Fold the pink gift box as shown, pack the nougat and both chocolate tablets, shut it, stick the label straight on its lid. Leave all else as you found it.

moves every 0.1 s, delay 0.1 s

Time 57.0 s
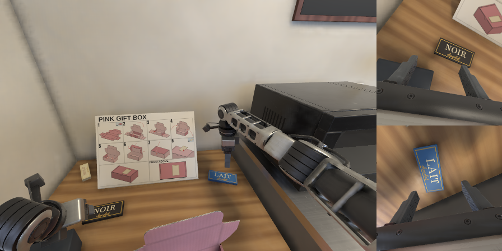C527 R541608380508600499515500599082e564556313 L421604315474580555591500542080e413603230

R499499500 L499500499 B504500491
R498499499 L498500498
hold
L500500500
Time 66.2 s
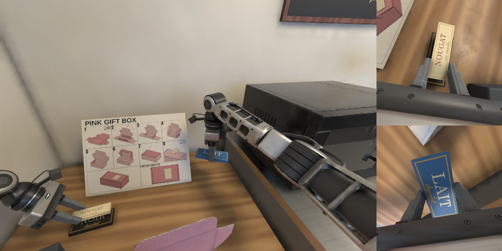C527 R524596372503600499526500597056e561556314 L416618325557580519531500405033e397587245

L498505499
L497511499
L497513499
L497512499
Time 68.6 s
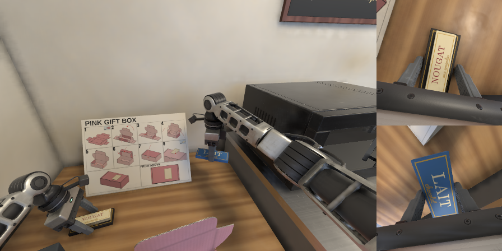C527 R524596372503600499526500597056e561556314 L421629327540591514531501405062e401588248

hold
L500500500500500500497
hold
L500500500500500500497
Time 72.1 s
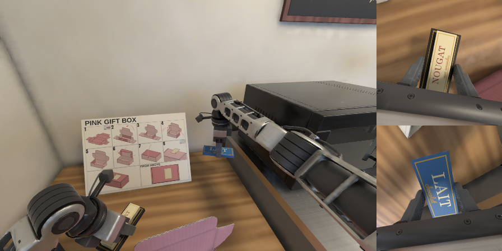C527 R531598381503600500517500598056e558551315 L456608311515591540594500466056e409597242

B495500507
R500499500 B487500518
B478499532
R499498499 B470499544
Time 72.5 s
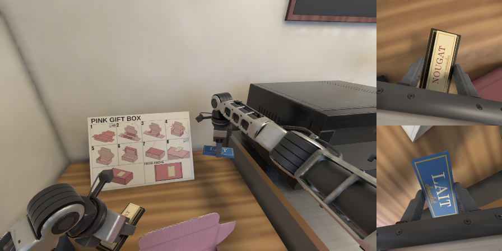C527 R531598381503600499518500598056e559551315 L456608311515591539594500466056e409597244

R499499499 L499499499 B463498555
R498499500 L499499499 B457498563
B453497569
L500499499 B451497573
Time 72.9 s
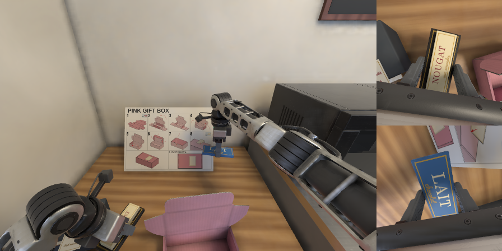C527 R531598381503600499517500598056e560551316 L456608311515591539594500465056e409597247

L500499500500499500500 B450496575
B451496573
B453497569
B457498564
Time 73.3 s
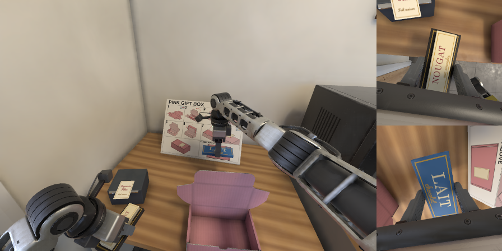C527 R531598381503600500517500598056e560551317 L455608311514591540594500466056e409597247

B463498556
B469498546
L501500501 B477499534
R502500500 B486500521
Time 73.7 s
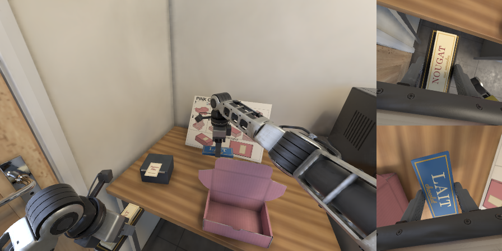C527 R531598381504600500517500598056e558551316 L455607311514591540594500466056e409597245

B495500508
R502501501 L501501501 B497500493
L501500501500501500500 B494500478
R502499499 L502499500 B489500463
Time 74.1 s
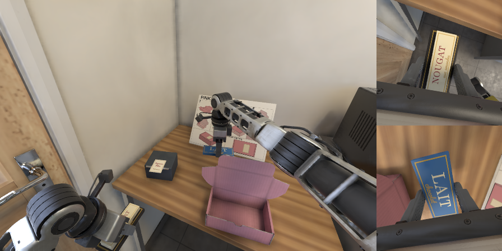C527 R532598381504600499517500598056e557551316 L456608311515591540594500466056e409597241

B485501450
R501500499 B482501440
R501500499 B481501434
B480501431
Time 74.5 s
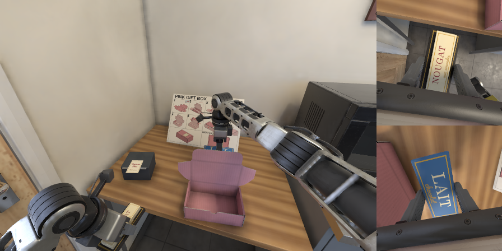C527 R532598381503600500517500598056e556551318 L456608311515591540594500465056e408597241

B479501431
B480501434
B483501441
B486501451
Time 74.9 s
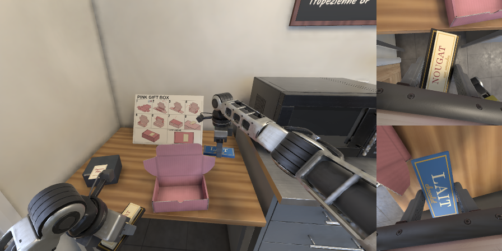C527 R532598381503600500517500598056e556551318 L456608311515591540594500465056e408597241

B490501464
R499499500 B494501478
R498500501 L499500500
R497500501
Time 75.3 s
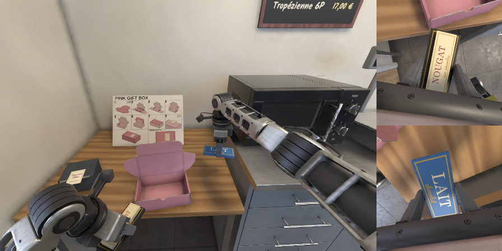C527 R532598381503600500517500598056e559551316 L456608311515591540594500465056e409597242

hold
hold
L500499499
hold
hold
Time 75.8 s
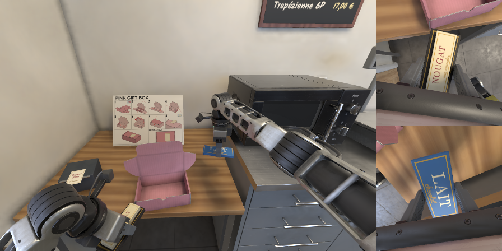C527 R531598381503600500517500598056e558551315 L456608311515591540594500465056e409597242

R499500487500500499500
R497500472500500498500
R496500459501500497500
R492500454502499498500e533518488
